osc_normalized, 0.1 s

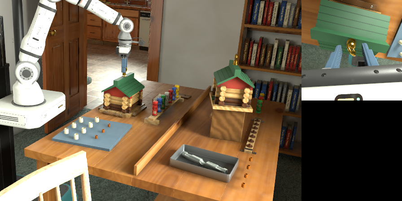R 482 220 220, 0 0 -100, 17 -99 0, 43. Base. Camera 1018 -1492 654, -21 93 -32, 97 24 6

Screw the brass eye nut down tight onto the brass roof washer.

[0.000, 0.000, 0.000, -0.001, 0.000, -0.007, 0.94, 0.000, 0.000, 0.000]
